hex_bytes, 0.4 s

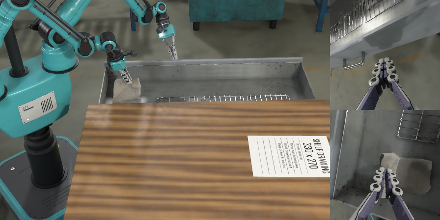R -208 1240 1746, 25 94 23, 0 24 -97, 3. L 9 1277 1982, 28 77 -57, -94 34 -1, 0. Camera 1356, -2 63 77, 100 3 0

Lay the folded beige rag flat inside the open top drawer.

72760FADF800800800FFF800800800800800800FF8
